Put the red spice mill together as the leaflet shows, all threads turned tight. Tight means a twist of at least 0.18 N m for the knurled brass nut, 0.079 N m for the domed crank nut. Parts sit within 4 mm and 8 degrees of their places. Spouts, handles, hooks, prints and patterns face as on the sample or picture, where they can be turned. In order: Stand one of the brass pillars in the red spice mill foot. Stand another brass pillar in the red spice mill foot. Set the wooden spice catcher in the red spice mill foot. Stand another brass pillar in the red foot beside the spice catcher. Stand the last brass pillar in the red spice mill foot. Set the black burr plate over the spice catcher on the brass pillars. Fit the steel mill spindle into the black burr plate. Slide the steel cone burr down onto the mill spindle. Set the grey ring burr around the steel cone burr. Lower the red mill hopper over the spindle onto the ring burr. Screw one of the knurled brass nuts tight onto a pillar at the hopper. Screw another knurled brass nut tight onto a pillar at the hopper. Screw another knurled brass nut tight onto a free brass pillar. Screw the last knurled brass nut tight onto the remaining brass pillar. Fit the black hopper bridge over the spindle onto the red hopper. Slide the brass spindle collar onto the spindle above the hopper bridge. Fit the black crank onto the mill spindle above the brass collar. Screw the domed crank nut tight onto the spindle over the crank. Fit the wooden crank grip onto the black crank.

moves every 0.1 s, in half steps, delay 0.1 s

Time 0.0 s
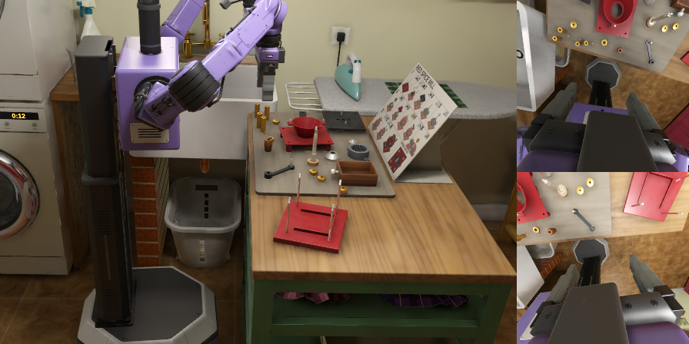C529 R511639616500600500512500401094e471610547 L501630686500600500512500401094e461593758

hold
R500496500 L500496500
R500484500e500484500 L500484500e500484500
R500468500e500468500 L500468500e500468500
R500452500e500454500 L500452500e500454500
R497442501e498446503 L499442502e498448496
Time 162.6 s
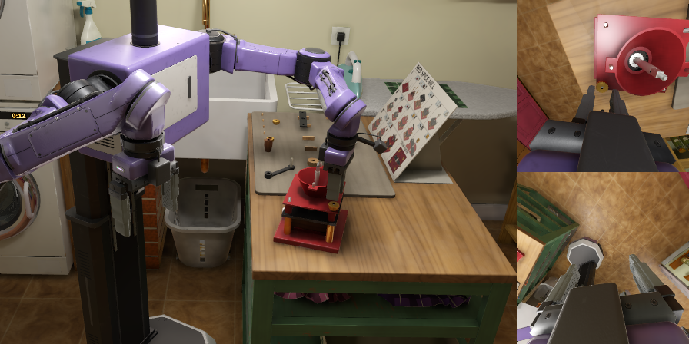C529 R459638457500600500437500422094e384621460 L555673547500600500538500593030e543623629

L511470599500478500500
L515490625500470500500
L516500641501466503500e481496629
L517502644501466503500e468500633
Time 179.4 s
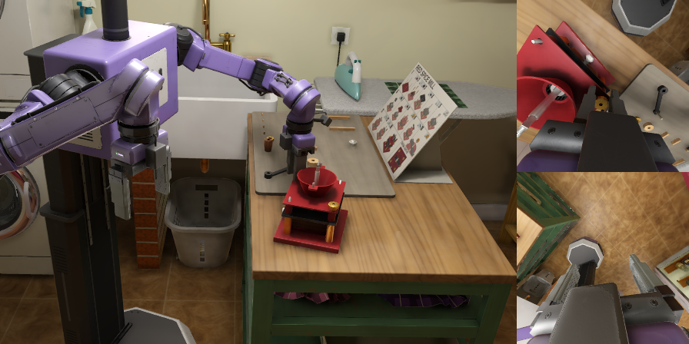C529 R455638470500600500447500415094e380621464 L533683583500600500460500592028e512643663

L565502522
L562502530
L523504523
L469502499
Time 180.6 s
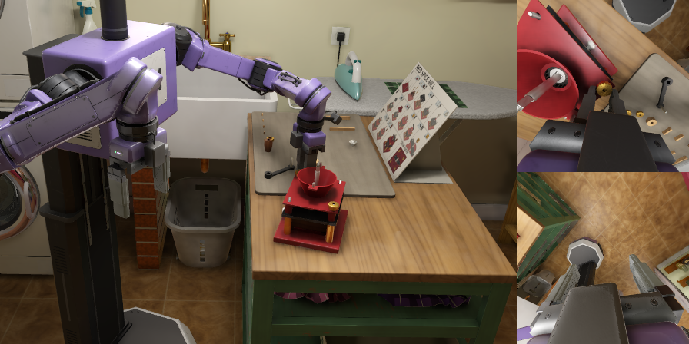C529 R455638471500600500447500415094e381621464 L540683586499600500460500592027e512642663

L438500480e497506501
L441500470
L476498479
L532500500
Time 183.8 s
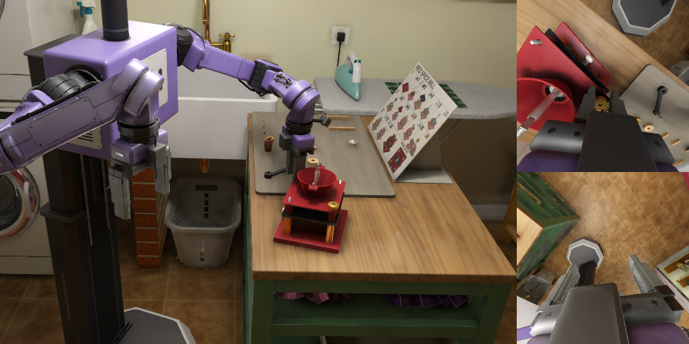C529 R455638470500600500447500415094e380621464 L532684583500600500460500592028e512643663

L566502520e498504499
L562502530
L526502522
L468502500
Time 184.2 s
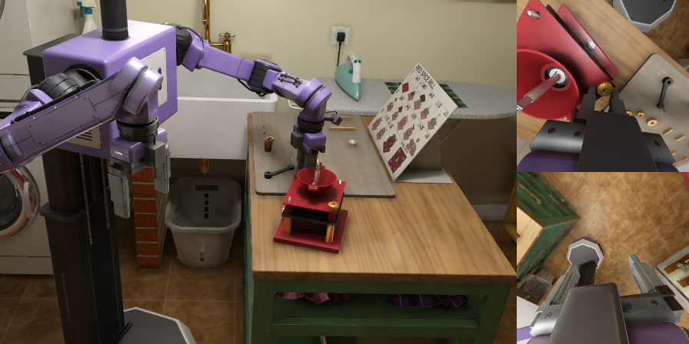C529 R455638470500600500447500415094e381621464 L540684586499600500460500592027e512643663

L437500482
L441500473e502504487
L477498477
L532498500
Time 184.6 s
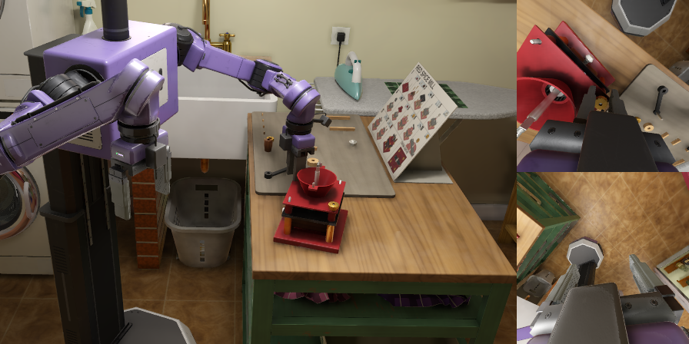C529 R455638470500600500447500415094e380621464 L533684583500600500460500592028e512643663

L566502520
L562502530
L526502522e495504518
L468502500e495508511
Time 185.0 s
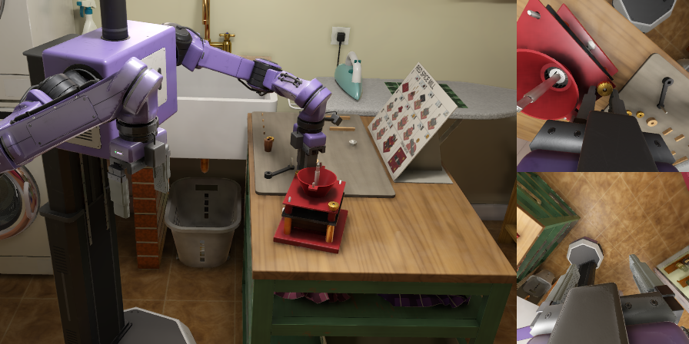C529 R455638470500600500447500415094e381621464 L540684586499600500460500592027e512643663

L439500483e497506501
L442500471e502502487
L477498477
L529498500
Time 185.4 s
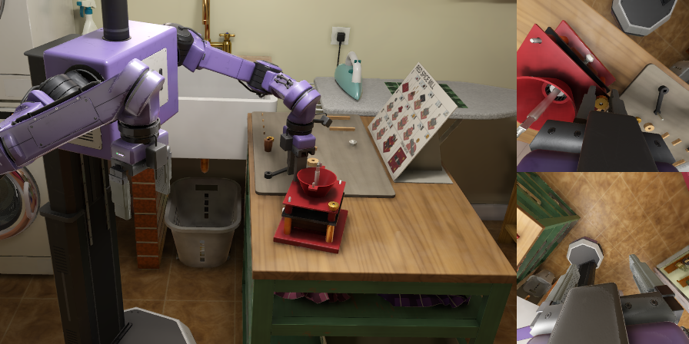C529 R455638470500600500447500415094e380621464 L533684583500600500460500592028e512644663

L563500521
L563500532
L529502525e495504518
L473504501e495508511
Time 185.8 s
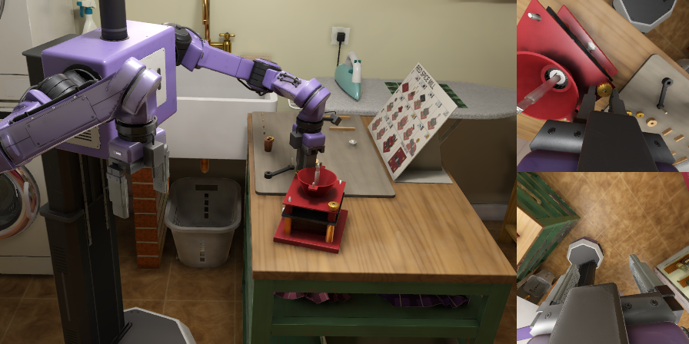C529 R455638470500600500447500415094e380621464 L540684586499600500460500592027e512643663

L437502482e498506499
L438500470e502502487
L473498475e503502481
L530498498e502500489
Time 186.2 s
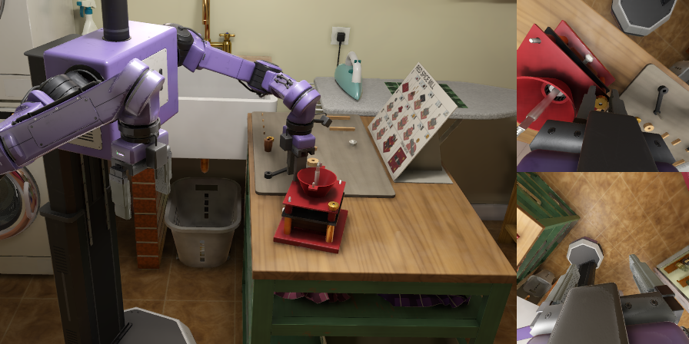C529 R455638470500600500447500415094e381621464 L533684583500600500460500592028e512644663

L566502520
L556502528
L522504522
L489502502
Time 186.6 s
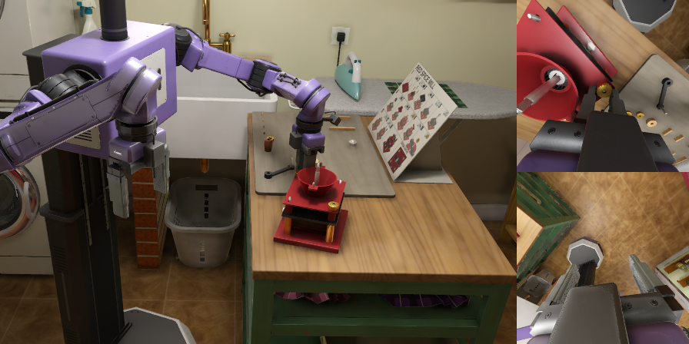C529 R455638470500600500447500415094e381622464 L540684586499600500460500592028e512643663

L473498489
L476498486
hold
hold
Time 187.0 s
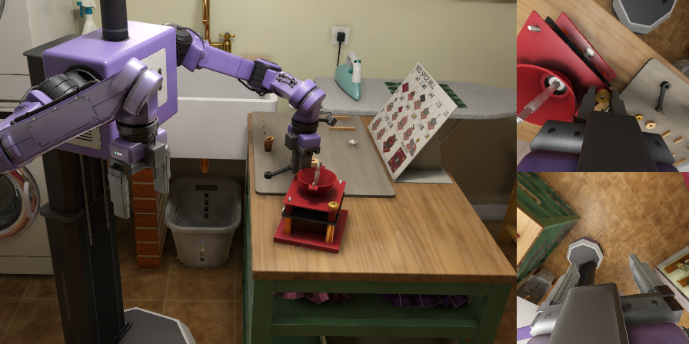C529 R455638470500600500447500415094e381621464 L537684585500600500460500592028e512643664

hold
hold
L499498502500506500494e497508498
L497498501500520500500e495512497
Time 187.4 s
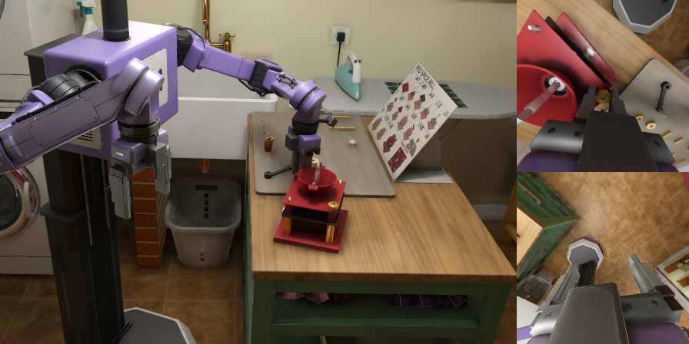C529 R455638470500600500447500415094e381622464 L537684585500600500460500592028e512643663

L498498499500560500494
L498498499500598500500e493522493
L498498499500622500494
L498498499500630500500e495512497
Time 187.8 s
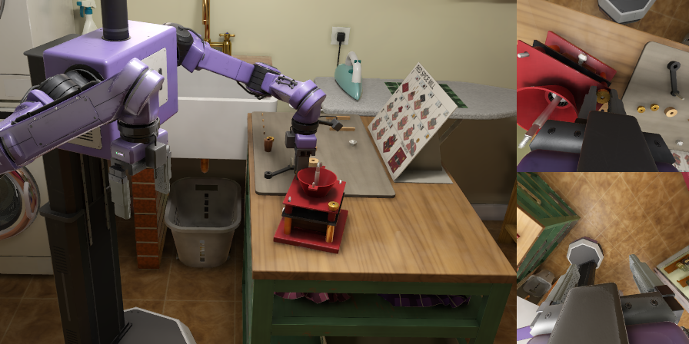C529 R455638470500600500447500415094e381621464 L537684585500600500500500600024e511646663

L498498499497632501500
L498498499497634501500e499500502
L500500500500634500500
L501500498500634500494e501498498
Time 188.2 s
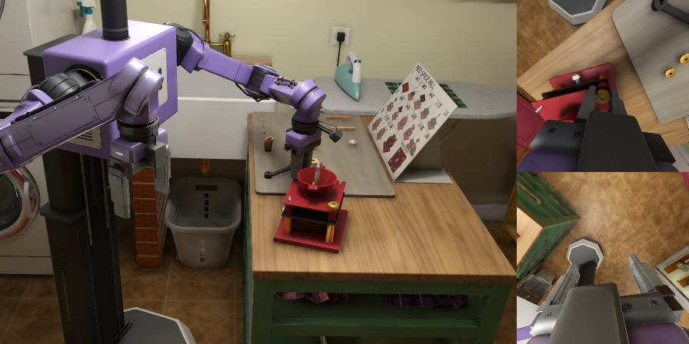C529 R455638470500600500447500415094e381621464 L537684585499600500573501569027e510648662

L499500497500634500500
L498500499498626499500e494516494
L497500501498596499500
L499500502499558502500
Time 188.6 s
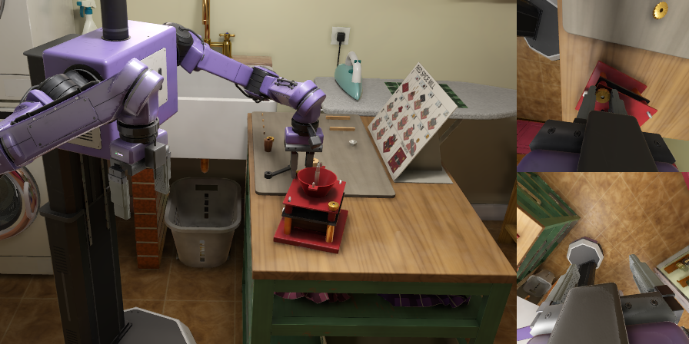C529 R455638470500600500447500415094e380621464 L537684584500600500600500495027e510648662

L500500500499526502494
hold
L498500499500502500504
hold
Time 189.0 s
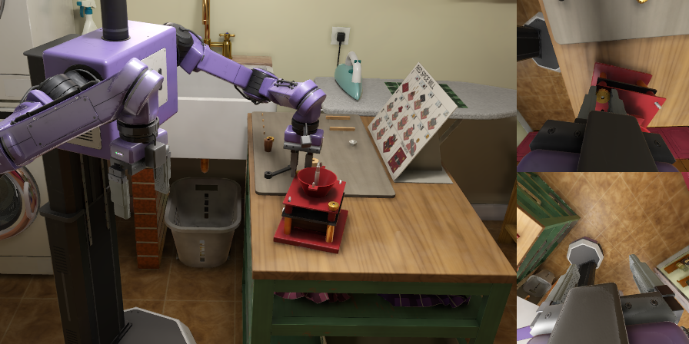C529 R455638470500600500447500415094e381621464 L537684585500600500597500477025e509650661

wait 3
L498500499500522500500e496510495
L498500499500544500500
L500500500500548500500
L499500502500534500500
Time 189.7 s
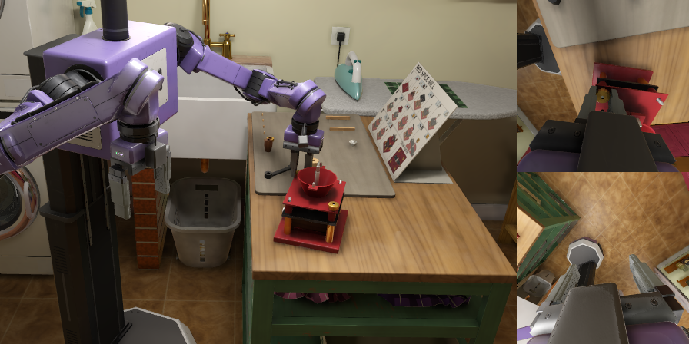C529 R455638470500600500447500415094e381622464 L537684584500600500594500466025e509651661

L501500503500520500500
hold
hold
hold
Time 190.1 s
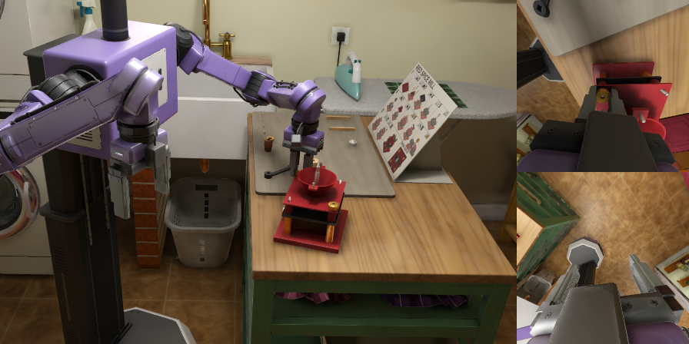C529 R455638470500600500447500415094e381621464 L537684584500600500588500453025e509652660

L499500502500504500510
L499500502500504500505
L500500500500502500500
hold
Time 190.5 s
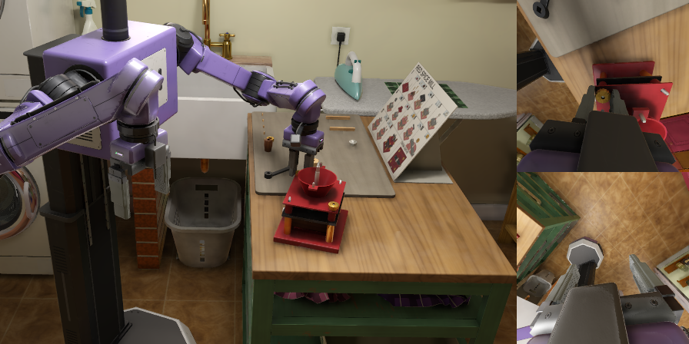C529 R455638470500600500447500415094e381621464 L537684585500600500588500452030e509652661

L500490500
L500476500
L500452500e514470500
L500426500e521452497
